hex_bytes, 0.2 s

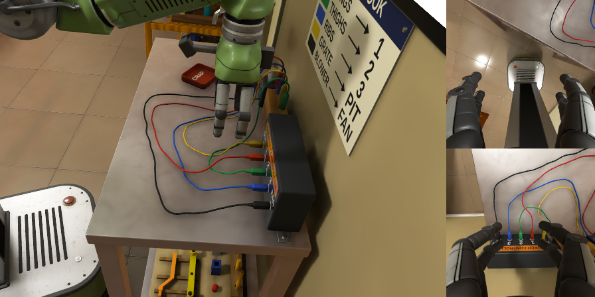R 48 360 475, -1 100 0, 0 0 100, 61, tips 18 -39 146, 18 39 147, -18 38 147, -18 -39 146. L -294 332 813, 0 100 0, 41 0 -91, 126, tips 18 74 147, 18 -74 147, -18 -74 147, -18 74 147. Base. Camera 539, 7 68 73, 99 -11 0

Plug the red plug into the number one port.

done
